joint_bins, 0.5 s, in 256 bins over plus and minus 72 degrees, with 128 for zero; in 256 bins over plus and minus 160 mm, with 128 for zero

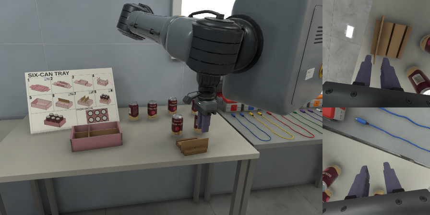R joints 120 71 -131 132 -74 -1 56, 339 -342 149, 0 0 -100, -100 -2 -1, 32. L joints 99 -1 -110 126 -68 -4 101, 246 -15 111, 0 0 -100, 93 -38 0, 23. Torso joints 578. Base. Camera -254 642 511, 70 -61 -36, -65 -76 2

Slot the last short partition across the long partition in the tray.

128 128 128 128 128 128 128 87 117 125 117 119 133 116 121 62 128 128 128 128
